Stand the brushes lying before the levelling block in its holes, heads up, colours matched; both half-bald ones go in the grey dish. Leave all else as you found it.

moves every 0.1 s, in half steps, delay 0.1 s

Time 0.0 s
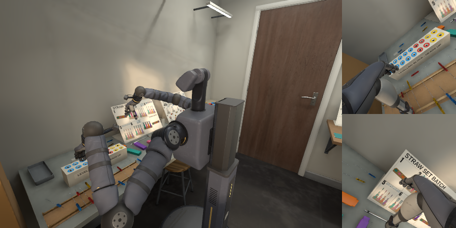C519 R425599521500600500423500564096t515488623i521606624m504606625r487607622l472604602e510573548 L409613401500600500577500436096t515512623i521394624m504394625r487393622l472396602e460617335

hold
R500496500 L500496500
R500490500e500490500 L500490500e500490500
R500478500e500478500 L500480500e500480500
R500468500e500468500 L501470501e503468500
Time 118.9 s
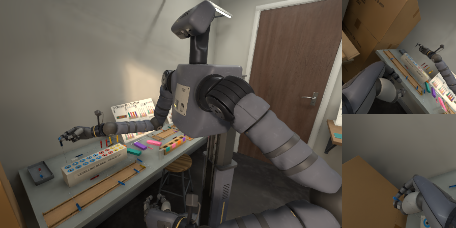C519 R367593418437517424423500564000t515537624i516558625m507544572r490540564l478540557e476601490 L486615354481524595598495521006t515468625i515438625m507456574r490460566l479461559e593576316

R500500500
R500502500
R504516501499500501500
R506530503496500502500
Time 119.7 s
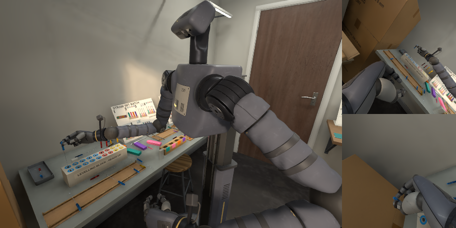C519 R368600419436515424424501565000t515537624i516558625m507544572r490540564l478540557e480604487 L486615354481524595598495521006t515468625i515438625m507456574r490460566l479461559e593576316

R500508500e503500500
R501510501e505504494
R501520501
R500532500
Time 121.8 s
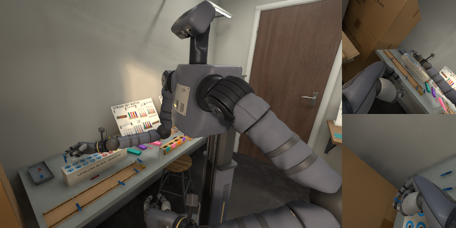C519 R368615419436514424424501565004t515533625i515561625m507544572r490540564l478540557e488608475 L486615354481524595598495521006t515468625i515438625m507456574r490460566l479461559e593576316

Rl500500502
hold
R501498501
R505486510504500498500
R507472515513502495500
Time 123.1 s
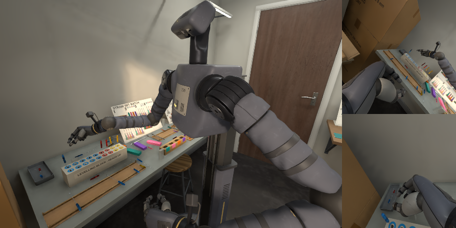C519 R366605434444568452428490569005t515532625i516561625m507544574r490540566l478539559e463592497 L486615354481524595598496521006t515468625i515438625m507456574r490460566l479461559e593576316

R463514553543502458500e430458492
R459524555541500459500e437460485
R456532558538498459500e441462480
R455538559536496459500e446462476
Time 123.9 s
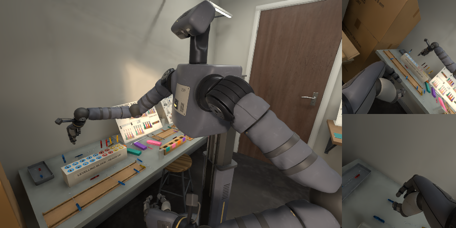C519 R350620460496600500421497562005t515532625i516561625m507544574r490540566l478540559e439577487 L486615354481524595598495521006t515468625i515438625m507456574r490460566l479461559e593576316

R474546530514496485500
R486534517507498493500
R495518509
R499506501
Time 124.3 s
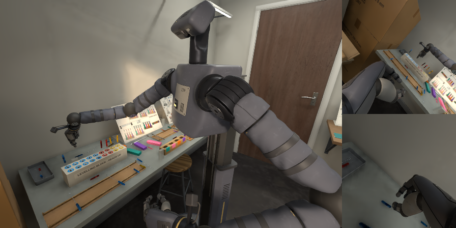C519 R346629466507599508419501559005t515532625i516561625m507544574r490540566l478540559e436575482 L486615354481524595598495521006t515468625i515438625m507456574r490460566l479461559e593576316

R500502500501500501500
hold
R499504499
R500528500
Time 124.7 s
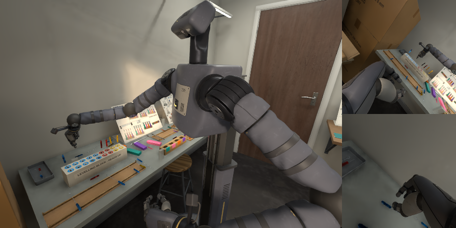C519 R346629466506599509419500559005t515532625i516561625m507544574r490540566l478540559e436575482 L486615354481524595598495521006t515468625i515438625m507456574r490460566l479461559e593576316

R501554501
R503568503
R500566503
R500554503
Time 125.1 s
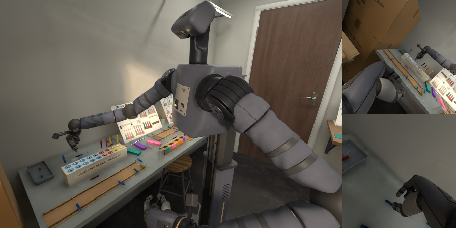C519 R346640466506599509419500559005t515532625i516561625m507544574r490540566l478540559e437578478 L486615354481524595598495521006t515468625i515438625m507456574r490460566l479461559e593576316

R500540500
R500526500
R501518499
R500508500
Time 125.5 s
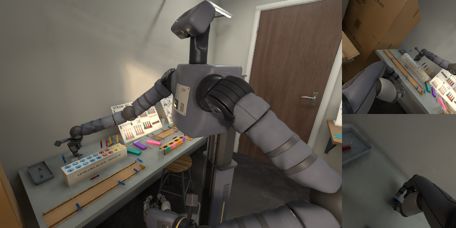C519 R346649466506599509419500559005t515532625i516561625m507544574r490540566l478540559e437578474 L486615354481524595598495521006t515468625i515438625m507456574r490460566l479461559e593576316

hold
hold
Rt500505500i500497500
Ri500496500
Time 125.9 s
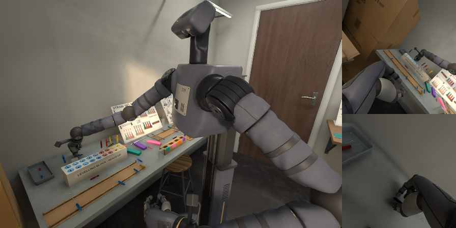C519 R346649466506599509419500559005t515532625i516561625m507544574r490540566l478540559e437578474 L486615354481524595598495521006t515468625i515438625m507456574r490460566l479461559e593576316

Rt500506500i500496500
Rt501503499i500499500
Rt501504499i500498500m500500499r500500499l501500499
hold
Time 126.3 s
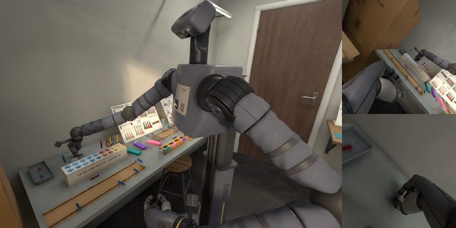C519 R346649466506599509419500559000t515536624i516558625m507544573r490540565l479539559e437578474 L486615354481524595598496521006t515468625i515438625m507456574r490460566l479461559e593576316

Rm500500498r500501498
Rl500500499
hold
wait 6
R501500501
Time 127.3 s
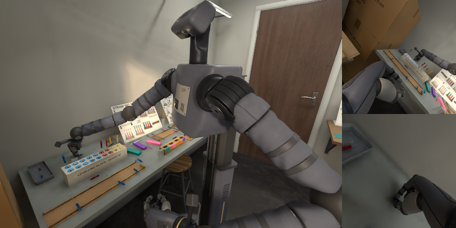C519 R346649466506599509419500559000t515537624i516557626m507544572r490541564l479540558e437578474 L486615354481524595598496521006t515468625i515438625m507456574r490460566l479461559e593576316

R501494501
R499484501
R499474501
R500464500t500502500i501497499m500500499
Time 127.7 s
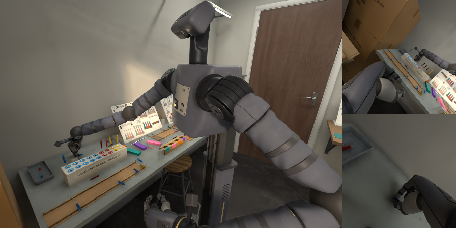C519 R346647466506599509419500559000t515537624i516558626m507544572r490541564l479540558e437578476 L486615354481524595598495521006t515468625i515438625m507456574r490460566l479461559e593576316

R501464499
R500476500
hold
hold
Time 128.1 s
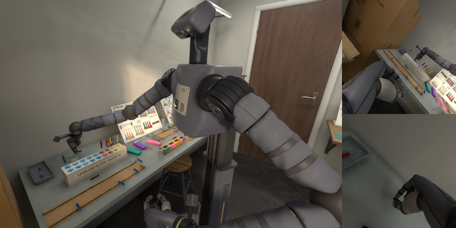C519 R346641467506599509419500559000t515536625i516557626m507544571r490541564l479540558e437578478 L486615354481524595598495521006t515468625i515438625m507456574r490460566l479461559e593576316

hold
R504476493496502504500e503498523
R508450488490502507500
R519428482482504516500
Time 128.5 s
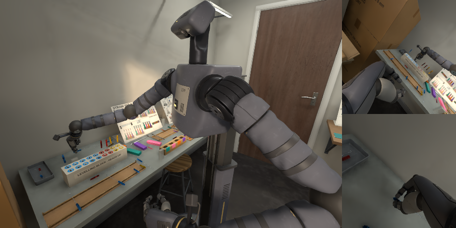C519 R347636465503600506420499560000t515536625i516557626m507544571r490541564l479540558e438578483 L486615354481524595598495521006t515468625i515438625m507456574r490460566l479461559e593576316

R526418472474506525500
R532416467467504529500
R534416461463504531500
R537420458460504534500
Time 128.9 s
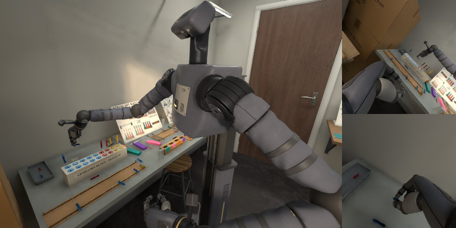C519 R352618457482597484422497563000t515536625i516557626m507544571r490541564l479540558e447581495 L486615354481524595598495521006t515468625i515438625m507456574r490460566l479461559e593576316

R537426455457504537500
R538430454456502538500e556522537
R541436451454500539500e560526527
R542444449453500541500e565536515
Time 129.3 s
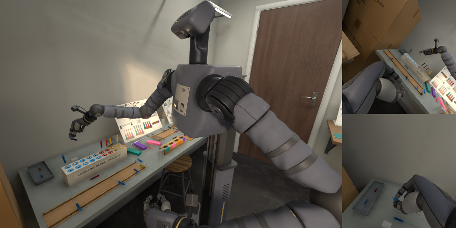C519 R361600445454575452425495566000t515536625i516557626m507544571r490541564l479540558e459586503 L486615354481524595598495521006t515468625i515438625m507456574r490460566l479461559e593576316

R542452446450498541500
R541460445449498540500
R541470445450496538500
R538484445454496534500
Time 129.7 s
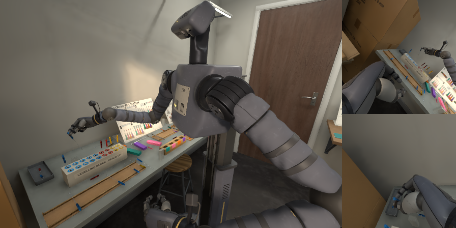C519 R368591434440543432424497565000t515536625i516557626m507544571r490541564l479540558e474597499 L486615354481524595598495521006t515468625i515438625m507456574r490460566l479461559e593576316

R533498451460496528500
R525514465471498519500
R515526478483498512500e544522462
R507520490
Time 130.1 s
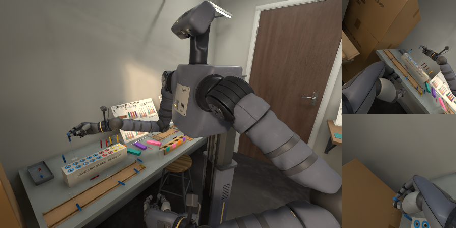C519 R373592426437518425423500564000t515536625i516557626m507544571r490541564l479540558e487605488 L486615353481524595598495521006t515468625i515438625m507456574r490460566l479461559e593576316

hold
hold
hold
R501508501496502496500t500503499i499499500
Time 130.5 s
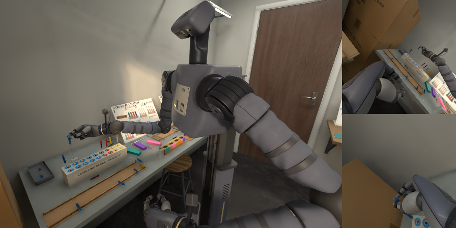C519 R373593425437517424423500564000t515536625i516557626m507544571r490541564l479540558e488605488 L486615354481524595598495521006t515468625i515438625m507456574r490460566l479461559e593576316

R501516501491502492500
R500522503491502492500
R500524503i500497499
R501522501
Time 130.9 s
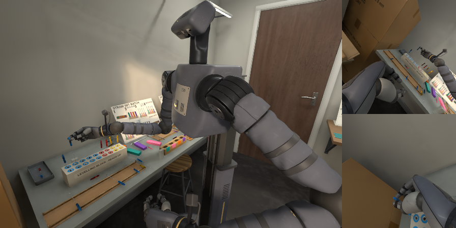C519 R374597426437516424424507565000t515537625i516558626m507544571r490541564l479540558e490606486 L486615354481524595598495521006t515468625i515438625m507456574r490460566l479461559e593576316

R500518500500500497500
R500512500
R500510500500500500500
R500510500
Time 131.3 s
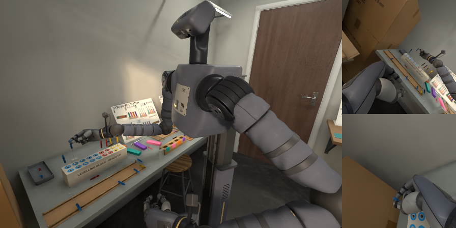C519 R374600426437517424424508565000t514537625i516557626m507544571r490541564l479540558e491606485 L486615354481524595598495521006t515468625i515438625m507456574r490460566l479461559e593576316

R500512500
R500520500
R500530500
R500540500
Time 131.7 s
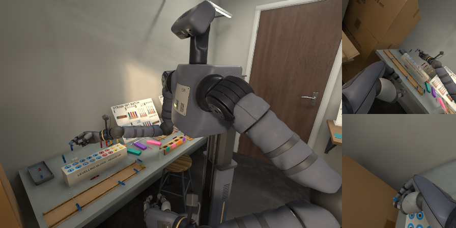C519 R374605426437517424424507565000t514537625i516557626m507544571r490541564l479540558e493607483 L486615354481524595598495521006t515468625i515438625m507456574r490460566l479461559e593576316

R500544500
R501542499e512506481
R501538501e511504483
R501528501e508504486
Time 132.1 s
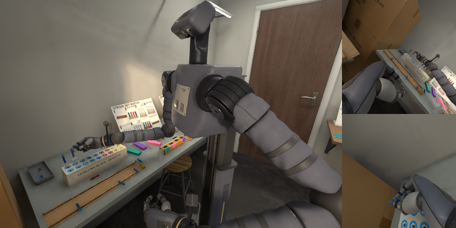C519 R374614426437517424424507565000t514537625i516557626m507544571r490541564l479540558e495608479 L486615354481524595598495521006t515468625i515438625m507456574r490460566l479461559e593576316

R500516500e504502490
Re501500496
hold
R500500500
hold
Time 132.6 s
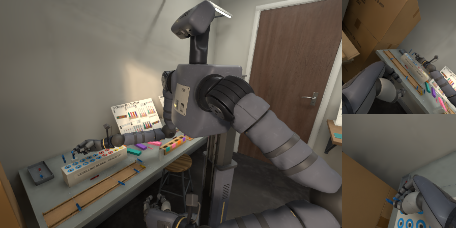C519 R374616426437517424424507565000t514537625i516557626m507544571r490541564l479540558e496608477 L486615354481524595598495521006t515468625i515438625m507456574r490460566l479461559e593576316

Rt500501499i500499499
Rt500501500i500499500
Rt500499500i500501500
Rt500498500i500502500
Rt500496500i499504500
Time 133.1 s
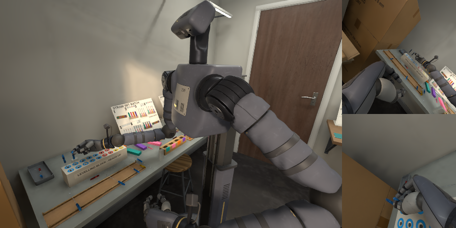C519 R374616426437517424424507565000t514536625i516558626m507544571r490541564l479540558e496608477 L486615354481524595598495521006t515468625i515438625m507456574r490460566l479461559e593576316

Rt500495500i499505500
Ri499503500m500500501r500500501l500500501
Rt501498500i500501500m500500502
Rt501500500r500500502
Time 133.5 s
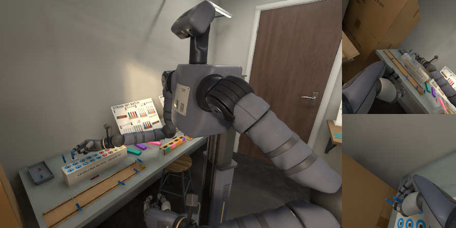C519 R374616426437517424424507565007t514531625i515562626m507544572r490541564l479540558e496608477 L486615354481524595598495521006t515468625i515438625m507456574r490460566l479461559e593576316

Rm499500502l500500501
R500496500r500499501
R496476496
R491452492
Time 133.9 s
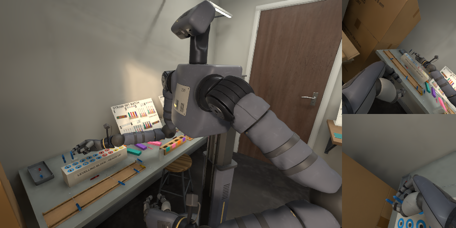C519 R373614425437517424424507565006t515531625i515562626m506544574r490540566l478540559e495608478 L486615354481524595598495521006t515468625i515438625m507456574r490460566l479461559e593576316

R483434489505498491500
R476430494509496481500e413468575
R475448506519492471500
R481476520527490462500
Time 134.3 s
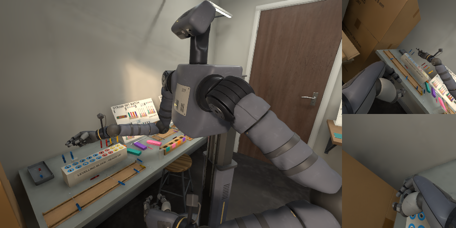C519 R369601424442530424424512564006t515531625i516562626m506544574r490540566l478540559e480602491 L486615354481524595598495521006t515468625i515438625m507456574r490460566l479461559e593576316

R487500534534492455500
R491518541538494454500
R493532545543496455500
R493544545544498456500e438456510
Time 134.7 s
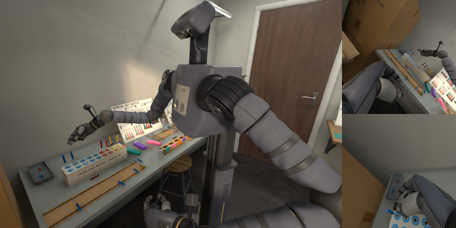C519 R368606433460565435426519565006t515531625i516562626m506544574r490540566l478540559e463591501 L486615354481524595598496521006t515468625i515438625m507456574r490460566l479461559e593576316

R494552544546500458500
R496556543547504459500
R495558537547506459500
R495560531546508461500
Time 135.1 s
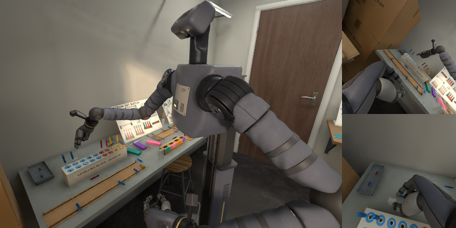C519 R367619443484591463434518573006t515531625i516562626m506544574r490540566l478540559e452585496 L486615354481524595598495521006t515468625i515438625m507456574r490460566l479461559e593576316

R495560526541510465500
R495556520537510469500
R496546513528506479500
R497534506517504488500
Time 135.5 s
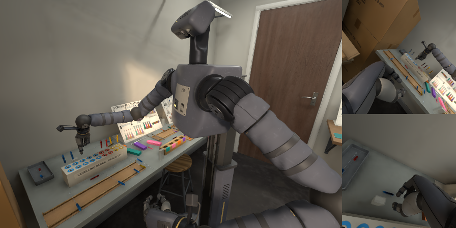C519 R367632449505599490442511581006t515531625i516562626m506544574r490540566l478540559e444583485 L486615354481524595598495521006t515468625i515438625m507456574r490460566l479461559e593576316

R500518503
hold
R500500500500500500500
hold
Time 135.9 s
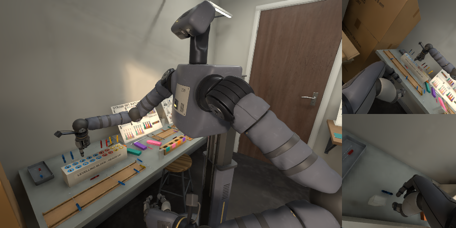C519 R367633449506599492443511581006t515531625i516562626m506544574r490540566l478540559e443583483 L486615354481524595598495521006t515468625i515438625m507456574r490460566l479461559e593576316

hold
R500528503
R500554503
R503560503
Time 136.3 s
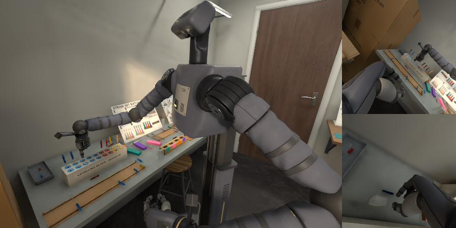C519 R367639450506599492443511581006t515531625i516562626m506544574r490540566l478540559e444584482 L486615354481524595598495521006t515468625i515438625m507456574r490460566l479461559e593576316

R501550501e504506493
R500536500
R500522500
R500512500
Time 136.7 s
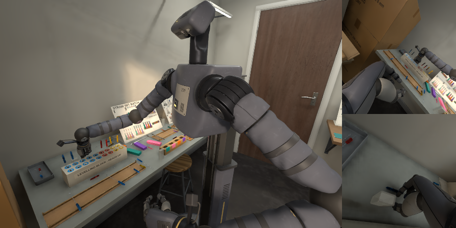C519 R367647450506599491443511581006t515531625i516562626m506544574r490540566l478540559e445585480 L486615354481524595598495521006t515468625i515438625m507456574r490460566l479461559e593576316

R499506501
R496502502
R493500504
R490500507
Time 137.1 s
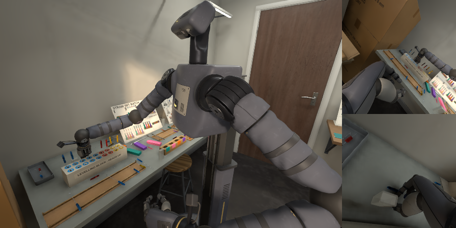C519 R367648450506599491443511581006t515531625i516562626m506544574r490540566l478540559e444585479 L486615354481524595598495521006t515468625i515438625m507456574r490460566l479461559e593576316

R489500509
R488500510
R486500512
R486500515
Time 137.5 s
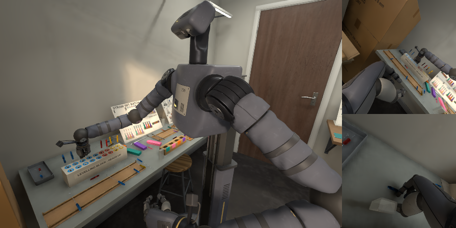C519 R364648453506599491443511581006t515531625i516562626m506544574r490540566l478540559e443584479 L486615354481524595598495521006t515468625i515438625m507456574r490460566l479461559e593576316

R489498512
R493498507
R499498501
R500492500
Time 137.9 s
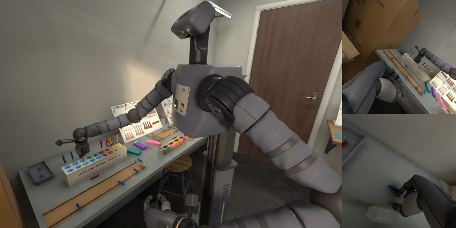C519 R362648454506599491443511581006t515531625i516562626m506544574r490540566l478540559e443584479 L486615354481524595598495521006t515468625i515438625m507456574r490460566l479461559e593576316

R500484500
R500474500
R500470500
R500478500
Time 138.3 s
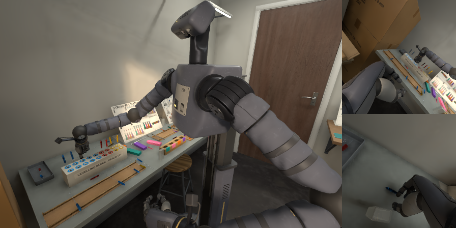C519 R362643454506599491443510581006t515531625i516562626m506544574r490540566l478540559e442583481 L486615354481524595598495521006t515468625i515438625m507456574r490460566l479461559e593576316

hold
hold
hold
R499486504
R496468507
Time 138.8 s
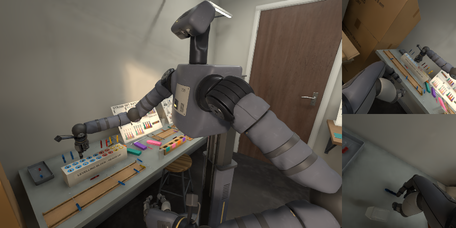C519 R362642454506599491443511581006t515531625i516562626m506544574r490540566l478540559e442582481 L486615354481524595598495521006t515468625i515438625m507456574r490460566l479461559e593576316

R486450512506502497500
R478444512513502493500
R470448505518500492500
R470462499520496494500
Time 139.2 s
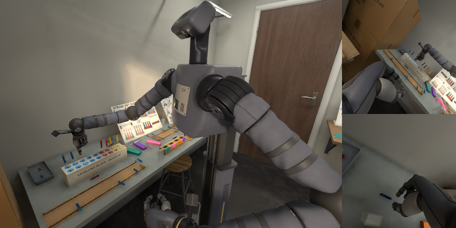C519 R359631456509600497444508582006t515531625i516562626m506544574r490540566l478540559e437577479 L486615354481524595598496521006t515468625i515438625m507456574r490460566l479461559e593576316

R477484495514494500500
R486502495507494504500
R494508500502496504500
R497502500500498503500
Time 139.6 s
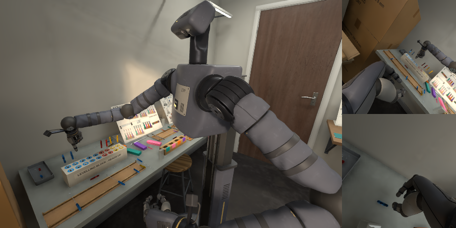C519 R355629456509599506441500580006t515531625i516562626m506544574r490540566l478540559e435575475 L486615354481524595598495521006t515468625i515438625m507456574r490460566l479461559e593576316

hold
hold
R500530494500496500500
R498558490500490500500
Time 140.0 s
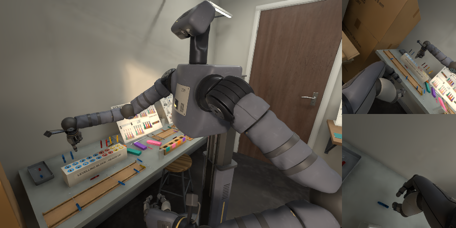C519 R354629456508599506440500580006t515531625i516562626m506544574r490540566l478540559e435576474 L486615354481524595598495521006t515468625i515438625m507456574r490460566l479461559e593576316

R497572486500488500500
R494566489500488500500
R497556492
R500540497
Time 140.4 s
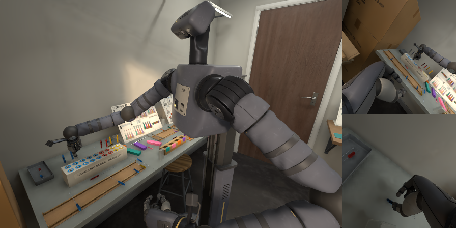C519 R353644454509599507434500575006t515531625i516562626m506544574r490540566l478540559e436578469 L486615354481524595598495521006t515468625i515438625m507456574r490460566l479461559e593576316

R500526500
R501516501
R500508500
hold
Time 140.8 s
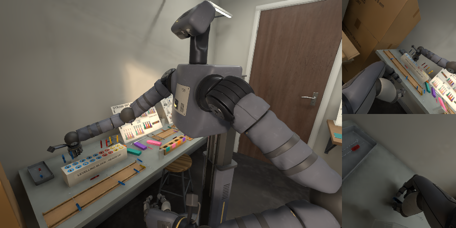C519 R353649453508599507434500575006t515531625i515562626m506544574r490540566l478540559e436579467 L486615354481524595598495521006t515468625i515438625m507456574r490460566l479461559e593576316

hold
hold
Rt500506500i500494500
hold
Rt500506500i501494500
